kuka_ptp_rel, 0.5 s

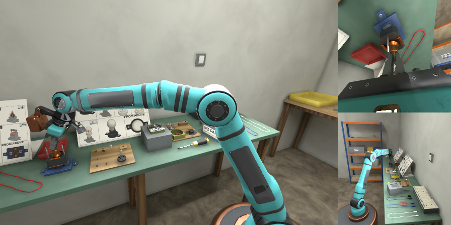R joints -37 27 71 9 56 -20, 805 604 119, 27 37 -89, -81 58 -1, 7. Camera 63 644 521, 66 -65 -39, -69 -72 2

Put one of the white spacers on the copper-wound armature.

PTP_REL {A1 0.02, A2 0.00, A3 -0.91, A4 -0.13, A5 0.93, A6 0.16}
GRIP(22.3)
